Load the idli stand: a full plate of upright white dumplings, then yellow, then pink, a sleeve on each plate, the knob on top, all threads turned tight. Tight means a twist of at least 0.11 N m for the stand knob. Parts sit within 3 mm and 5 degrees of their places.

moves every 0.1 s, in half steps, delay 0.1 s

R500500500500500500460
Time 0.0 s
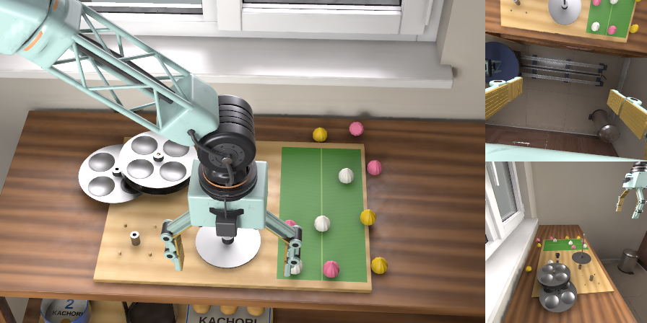C548 R490792444500600500600500494176e398634438

R498502516500502500460
R494506541500508500460
R491510566500512500500
R489512582500514500500
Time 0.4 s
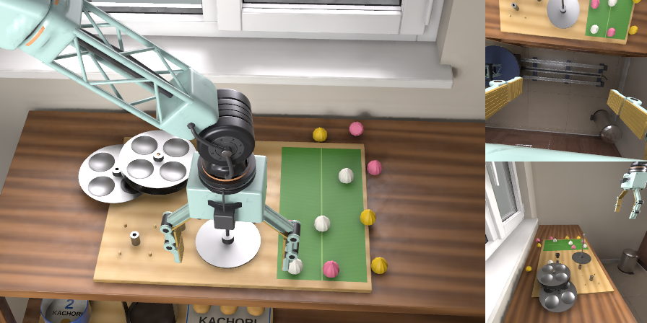C548 R489793450500600500599500490176e398634440

R486512592500516500500
R484512601502516501460
R485514606503516500460
R487514608503518500460
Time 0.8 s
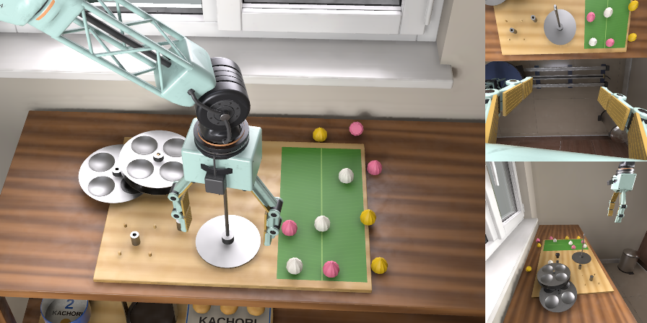C548 R486796470500600499597500478136e398635451

R484514608503520500460
R484514608503518500460
R484516608503518500460
R485516606504518501460
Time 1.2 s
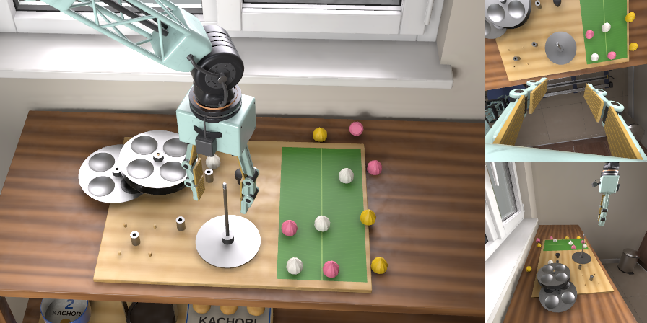C548 R483799493500600498593499464078e398637464

R486516602504518501500
R487514593503516500500
R487512583503514500500
R490510570503512500500
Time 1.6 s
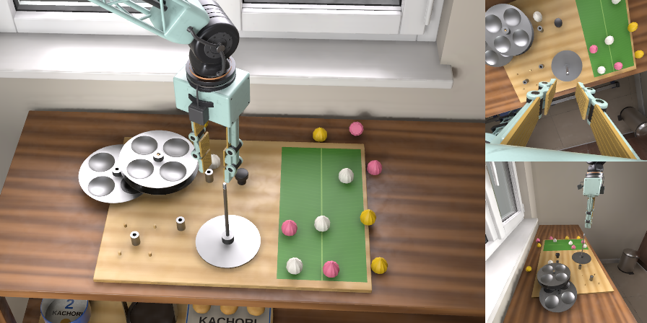C548 R480802515500600498588499452046e398641476

R494506545504508501500
hold
hold
hold
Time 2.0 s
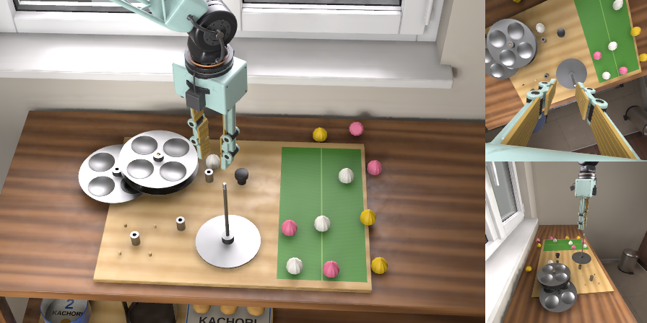C548 R478804523500600499585500448046e398644482

R498502503
R482520521501500498500
R465540544
R452554561
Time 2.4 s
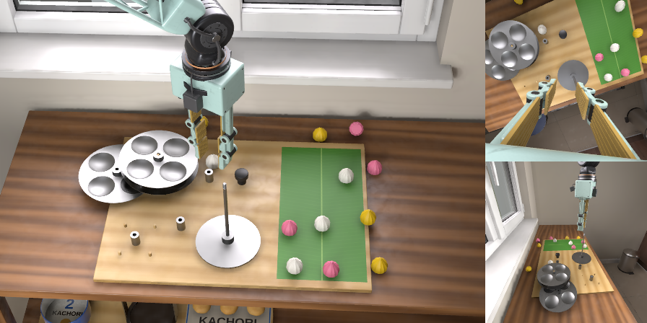C548 R476806526500600500585500448046e398644483

R447560568
R443562569
R443564570
R444564568
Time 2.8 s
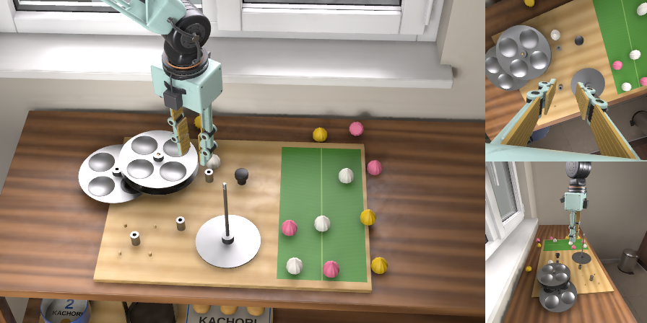C548 R464820540500600499585499448046e397648494

R444564568
R444564568
R445564569
R444564568
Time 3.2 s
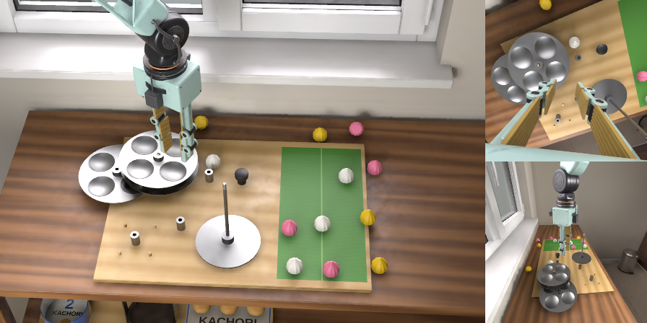C548 R452834555500600499585499448046e395655508

R447564568
R450558560
R459548552
R476528529
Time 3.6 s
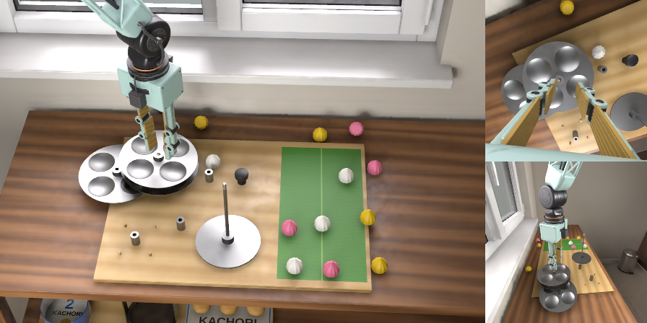C548 R441847569500600499585499448046e393664521

R493508510
hold
hold
R504516498500500510500
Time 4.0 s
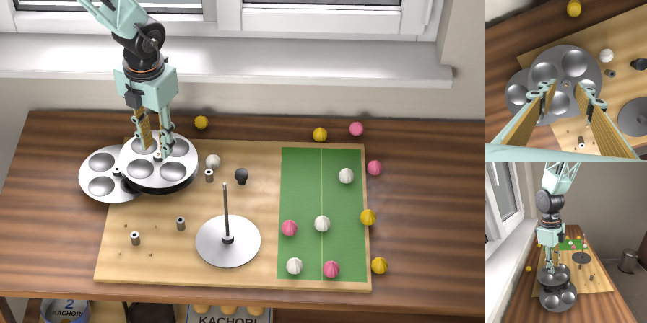C548 R439849571501600500585499448046e392667525

R506530499498500519500
R506534502
R500524500501500506500
R498510499
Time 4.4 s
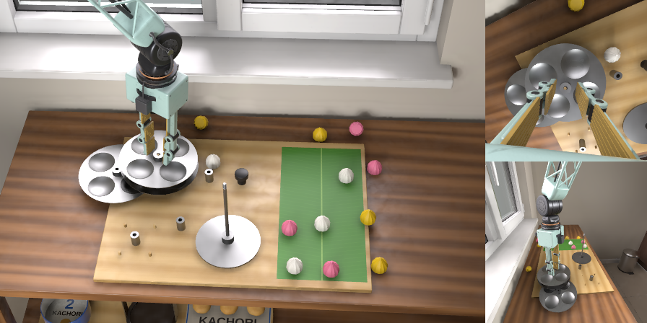C548 R440855571492600499585506448046e398673525

hold
hold
R500498500500500500469
hold
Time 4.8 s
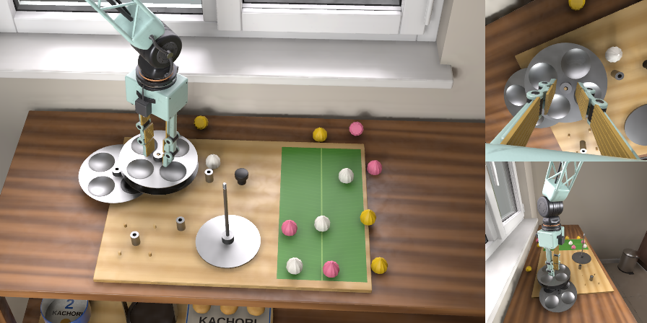C548 R440855571492600499585507448046e399674525

hold
hold
hold
hold
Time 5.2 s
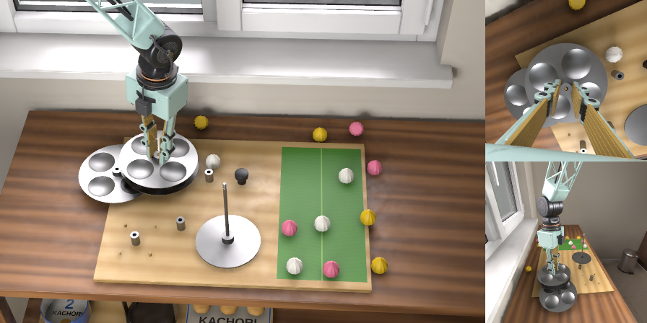C548 R440855571491600499585507448025e399674526

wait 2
R497492500500500490500
R496482499503500482500
R493468500502500487500
R498462499
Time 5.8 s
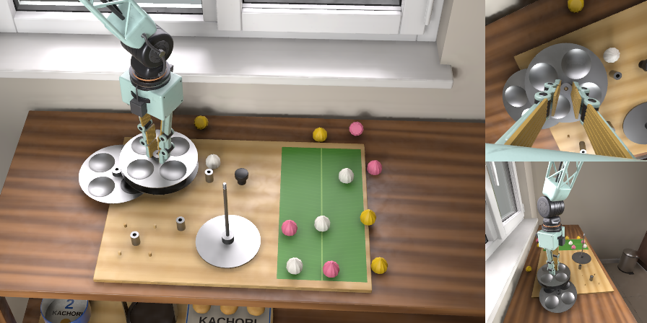C548 R439854571499600501585501448025e395670525

R500460500
R501456498
R510448487
R523438472
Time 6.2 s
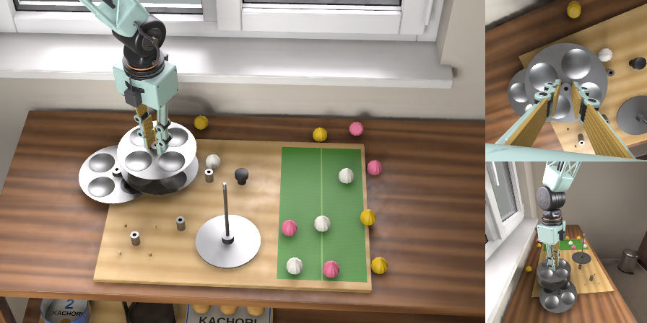C548 R439846571500600500585500447025e391664523

R534430458500500500500
R540426453
R542422447
R545422444497502500500
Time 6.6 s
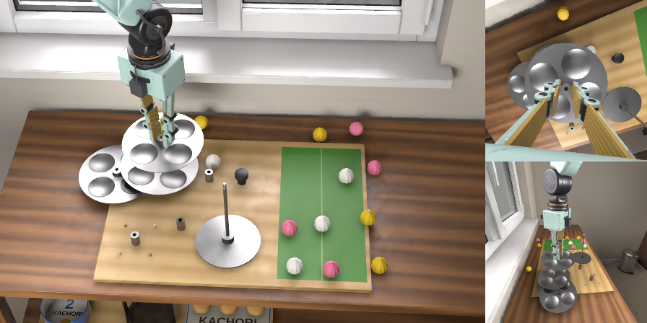C548 R445831563500600501585500448025e390655512

R545428446
R543434450
R537442458
R528456466
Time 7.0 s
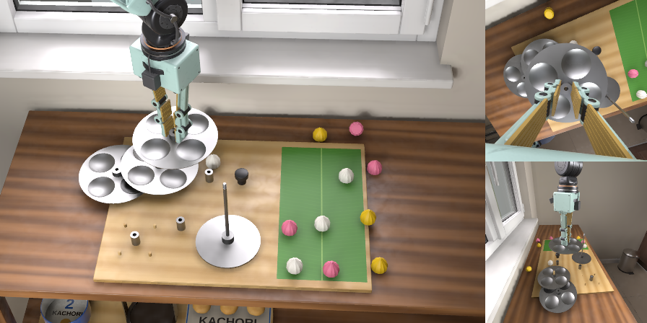C548 R455815551500600501585501447025e390646500

R516476482
R505492494
hold
hold
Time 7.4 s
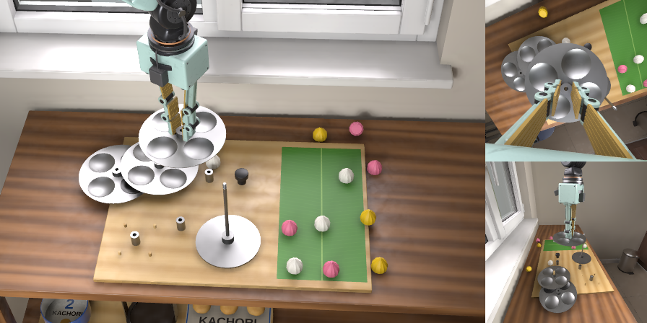C548 R459809547500600500585500447025e390643496

R520494477500502500500
R540490450
R556488429
R563490420
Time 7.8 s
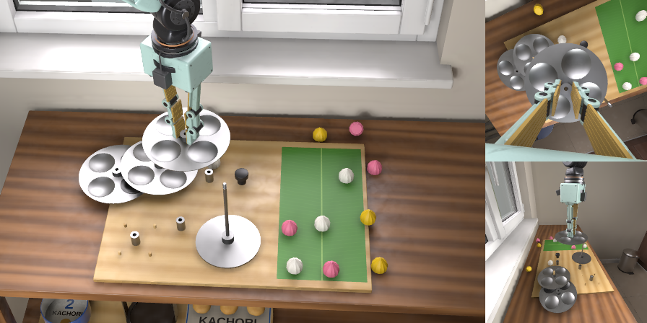C548 R463808542500600500584500446025e391643493

R565490416
R564492418
R557498428
R547504440
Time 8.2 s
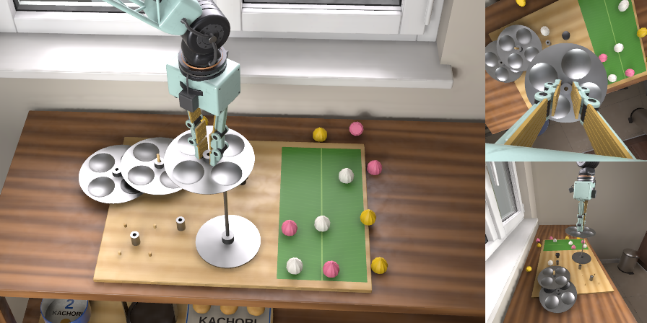C548 R476806524499600501584502446025e398644482

R527516468
R509522492
R500516503
hold
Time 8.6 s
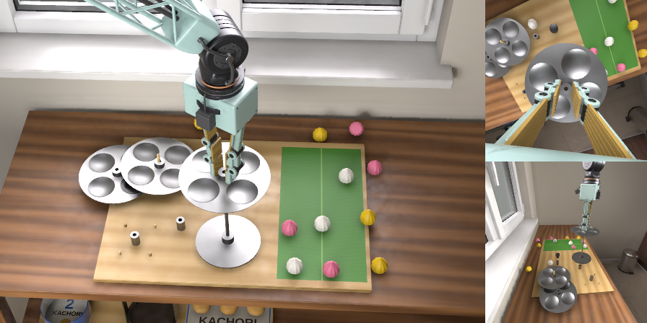C548 R483809516499600501584501446025e403647479

R497498500
hold
hold
hold
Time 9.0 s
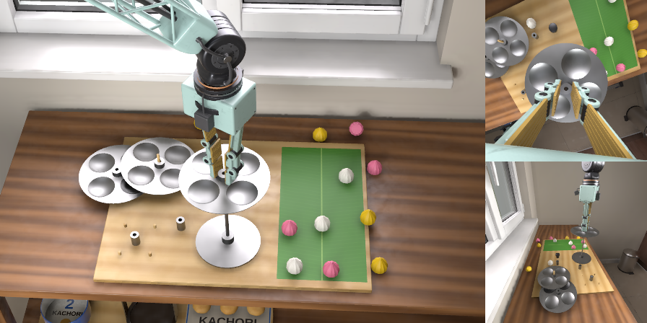C548 R483810516500600500584500446025e403647479

R500504500
R500512500
R500518500
R499520502
R499520502
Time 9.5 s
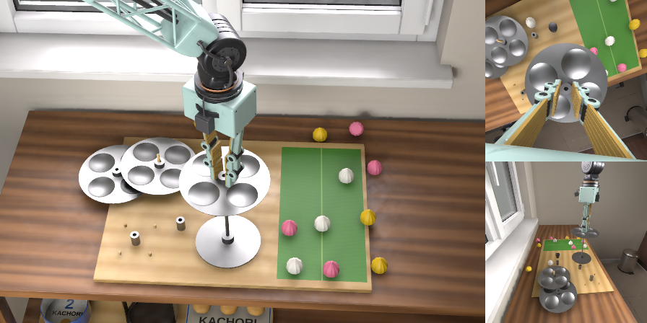C548 R483812516500600500584500446025e404648480

R500520500
hold
R500502500
hold
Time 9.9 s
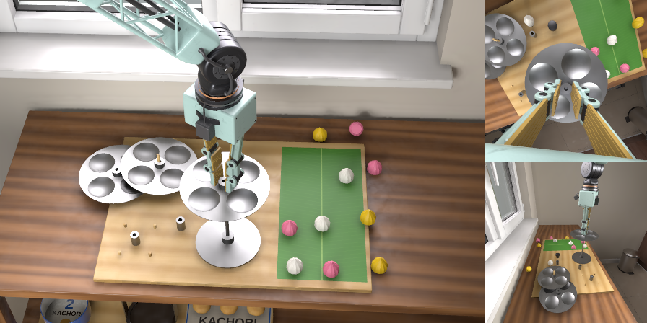C548 R483817516500600500584500446025e406650481

R500500500
R500502500
R500516500
R500538500
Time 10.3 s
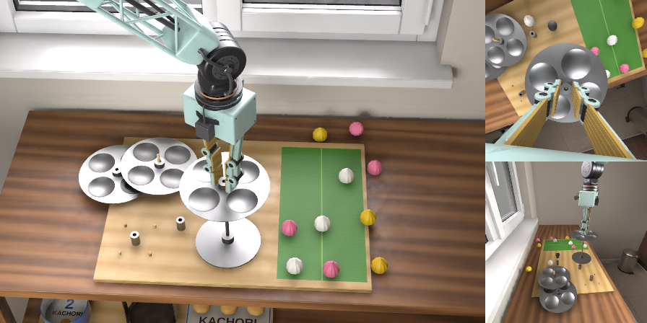C548 R483817516500600500584500446025e406650481

R500564500
R500582500
R502588501
R500588500
